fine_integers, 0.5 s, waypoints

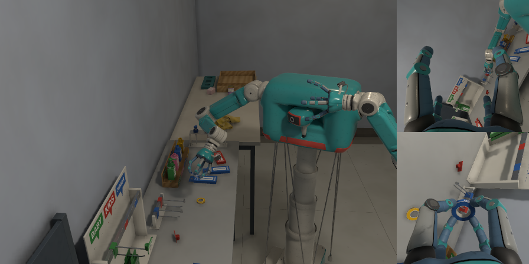R 450 -396 1024, 72 -19 -66, 12 -91 39, 38, tips 0 -25 123, 26 0 122, 0 26 123, -25 0 123. L 346 72 1420, 3 -100 -7, -97 -1 -23, 126, tips 0 73 123, 73 0 123, 0 -73 123, -73 0 123. Base. Camera 1730 404 1956, -77 -47 -43, -50 87 -5
44960,-39624,102401,25785,3757,10802,3777,0,-2470,12265,2616,0,12239,0,2648,12292,-2548,0,12320,34559,7162,141988,11600,-14217,13546,12610,0,7272,12312,7281,0,12308,0,-7280,12308,-7280,0,12308,0,0,0

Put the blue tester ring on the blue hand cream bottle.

44932,-39724,102344,25796,3760,10797,2243,0,-2145,12236,2324,-50,12158,0,2131,12121,-2076,0,12187,34616,6967,141920,11606,-14215,13536,12610,0,7274,12311,7282,0,12307,0,-7282,12307,-7282,0,12307,3004,409,-2404
